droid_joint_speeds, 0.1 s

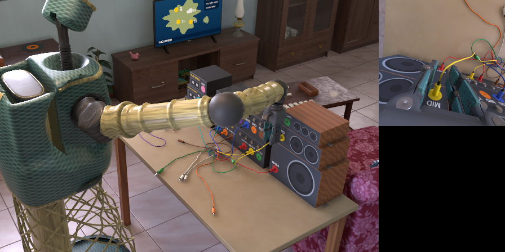R joints 129 56 41 97 109 74 -150, 750 -451 249, -1 0 -100, 2 100 0, 30. Torso joints 649. Base. Camera -527 -1670 1350, 49 70 -52, 82 -57 1

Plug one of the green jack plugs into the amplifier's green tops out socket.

[0.26, 0.06, 0.02, 0.38, 0.01, 0.14, 0.30, 0.73, 0.000, -0.001, 0.000, -0.01]
